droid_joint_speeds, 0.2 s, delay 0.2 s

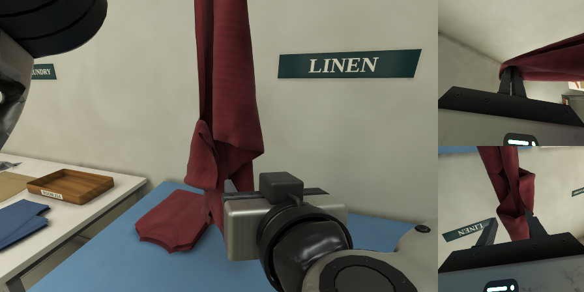R joints 121 14 -99 136 -149 87 -69, 392 61 1257, 90 41 -17, -41 91 0, 59. L joints 144 -2 -109 47 -144 93 -52, 538 156 1656, 63 73 26, -21 48 -85, 5. Torso joints 488. Base. Head 18 18. Camera 129 29 1405, 91 29 -31, 31 -95 0

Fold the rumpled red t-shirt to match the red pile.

[0.00, -0.01, -0.01, -0.01, 0.00, 0.00, 0.00, 0.46, -0.04, 0.01, 0.07, 0.00, -0.08, 0.01, 0.49, 0.97, 0.001, 0.000, 0.000, 0.00, 0.00, 0.00]
